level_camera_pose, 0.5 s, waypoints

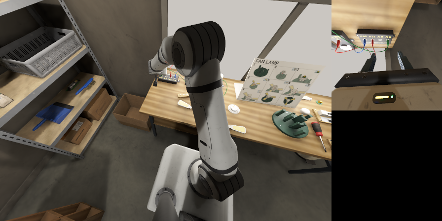R -42 540 665, 7 72 69, -100 0 9, 60. Base. Camera 707, 0 85 53, 100 0 0
R489635416507572569400500509060 B500500500

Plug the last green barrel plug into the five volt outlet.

R489626409507573568400501509060
